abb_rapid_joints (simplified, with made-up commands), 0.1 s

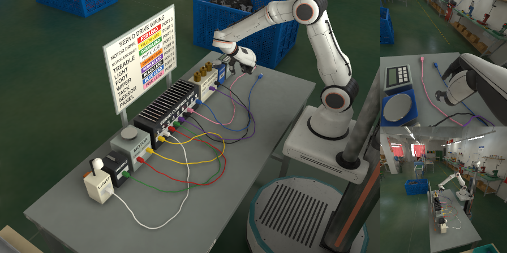R joints 3 26 103 -63 86 130, 565 -180 111, 19 -18 -97, -69 -73 0, 26, tips 21 34 176, 22 99 178, 9 62 105, -14 57 94, -30 55 84. Torso joints 516. Base. Camera -27 1218 1095, 40 -62 -67, -85 -53 -1
MoveAbsJ [2.5,25.9,103.2,-63.3,85.8,130.3], v10, fine, tool0;
g_MoveTo 25.5;
Set_thumb [20.9,33.7,176.3];
Set_index [21.9,99.1,177.6];
Set_middle [9.0,62.0,105.1];
Set_ring [-13.9,57.0,93.8];
Set_little [-30.1,55.0,84.2];
Set_torso [515.6];
Set_base [0.0,0.0,0.0];

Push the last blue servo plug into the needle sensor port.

MoveAbsJ [6.3,28.0,100.3,-62.4,90.0,131.5], v200, fine, tool0;
g_MoveTo 25.3;
Set_thumb [21.1,33.8,176.3];
Set_index [21.9,99.1,177.4];
Set_middle [8.9,62.2,105.5];
Set_ring [-13.9,57.1,94.1];
Set_little [-29.7,55.1,84.3];
